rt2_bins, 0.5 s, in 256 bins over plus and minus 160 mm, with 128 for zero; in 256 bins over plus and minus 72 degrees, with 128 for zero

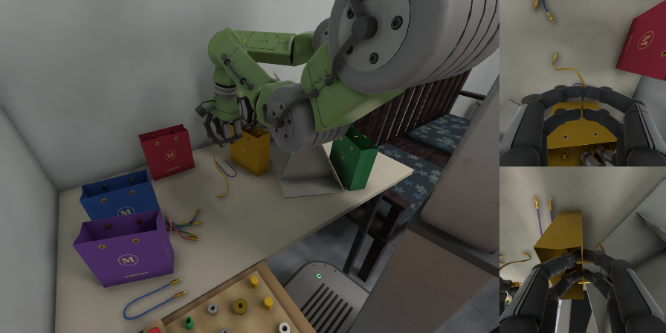R 472 -15 141, -31 0 -95, 1 -100 0, 0, tips 18 -7 146, 18 5 146, -18 5 146, -18 -7 146. L 439 125 146, 15 7 -99, 99 5 16, 0, tips 19 7 131, 18 -6 132, -18 -9 130, -18 8 131. Base. Camera -81 477 509, 60 -54 -59, -67 -74 -2

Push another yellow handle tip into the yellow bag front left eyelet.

0 128 128 128 128 128 128 255 128 128 128 128 128 128 128 128 128 128 128 128 147 106 116 124 127 125 255 128 127 127 128 129 126 128 129 126 128 127 127 128 128 128
